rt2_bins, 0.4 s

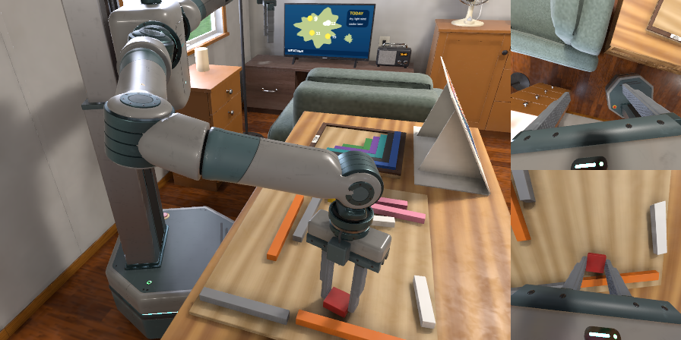R 448 -741 34, -1 0 -100, 76 -65 -1, 43. L 433 359 294, 0 0 -100, 0 -100 0, 128. Base. Camera 276 -1203 595, 5 86 -51, 100 -7 -3

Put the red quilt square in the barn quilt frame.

0 141 164 173 128 127 132 175 128 128 128 128 128 128 0 128 128 128
